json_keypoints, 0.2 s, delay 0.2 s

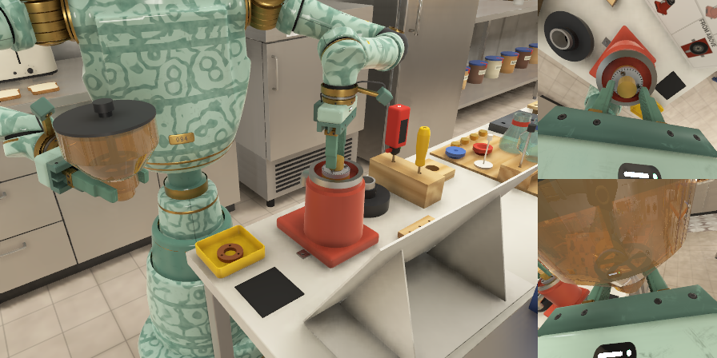R 517 -104 1080, 69 70 -18, 71 -70 1, 52. L 378 292 992, 1 -2 -100, 75 -66 2, 43. Base. Camera 1086 -38 1374, -85 22 -49, 27 96 -3
{"right": {"points": [433.4, -187.8, 1101.3, 491.2, -78.9, 1079.4, 542.0, -129.3, 1079.8]}, "left": {"points": [376.5, 293.7, 1112.4, 401.9, 270.9, 993.1, 354.3, 312.7, 991.8]}, "base": [0.0, 0.0, 0.000]}

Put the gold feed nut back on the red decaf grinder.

{"right": {"points": [433.4, -188.0, 1101.9, 494.8, -82.7, 1080.2, 538.4, -125.9, 1080.5]}, "left": {"points": [376.3, 294.5, 1113.4, 409.0, 297.4, 993.7, 346.5, 286.7, 993.2]}}
